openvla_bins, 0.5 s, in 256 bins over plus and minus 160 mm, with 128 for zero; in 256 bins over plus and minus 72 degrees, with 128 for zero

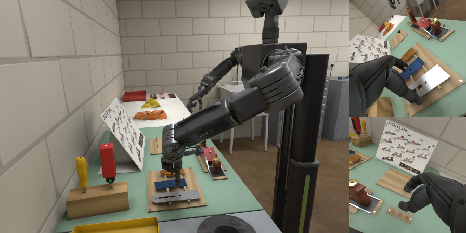R 120 -34 1332, 5 99 -11, -100 5 -5, 32, tips 12 17 104, 20 62 105, 5 62 106, -8 34 56, -18 34 49. L 4 209 795, 3 96 27, 13 26 -96, 79, tips 12 9 104, 19 -86 105, 4 -81 106, -8 -34 55, -18 -33 50. Base. Camera 1357, -3 -96 -27

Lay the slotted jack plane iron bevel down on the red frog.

128 128 128 128 128 128 104 128 128 128 128 128 128 128 128 128 128 128 128 128 128 128 129 147 133 128 128 128 230 128 121 129 128 134 129 128 134 128 128 128 128 128 128 128 128 128 128
